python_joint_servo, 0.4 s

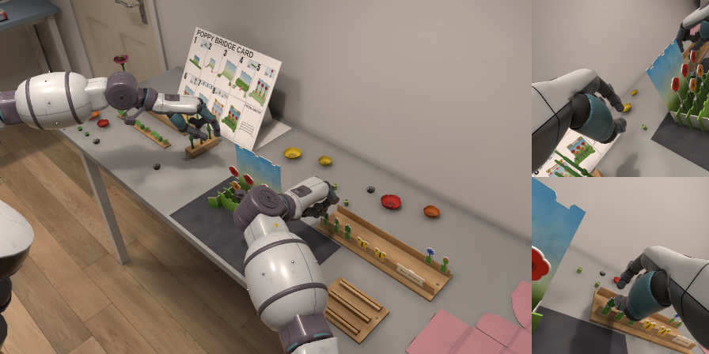R joints 104 20 -72 103 12 -81 70, 858 110 81, 45 5 -89, 89 8 45, 0, tips 24 60 148, 30 96 155, 9 55 93. L joints 94 92 -57 111 95 -32 -4, 721 492 151, 35 -13 -93, -86 33 -38, 0, tips 24 -60 149, 30 -96 155, 8 -54 93. Torso joints 289. Base. Camera 322 -577 922, 37 67 -64, 85 -52 -4
right.servo_j([1.810, 0.350, -1.254, 1.796, 0.204, -1.405, 1.216])
right.gripper.move(0.000)
right.move_thumb(0.024, 0.060, 0.148)
right.move_index(0.030, 0.096, 0.155)
right.move_middle(0.009, 0.055, 0.093)
left.servo_j([1.639, 1.601, -0.987, 1.929, 1.652, -0.558, -0.069])
left.gripper.move(0.000)
left.move_thumb(0.024, -0.060, 0.149)
left.move_index(0.030, -0.096, 0.155)
left.move_middle(0.008, -0.054, 0.093)
torso.move(0.289)
base.move(0.000, 0.000, 0.000)

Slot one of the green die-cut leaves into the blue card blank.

right.servo_j([1.803, 0.352, -1.256, 1.795, 0.193, -1.398, 1.221])
right.gripper.move(0.001)
right.move_thumb(0.024, 0.059, 0.149)
right.move_middle(0.009, 0.054, 0.092)
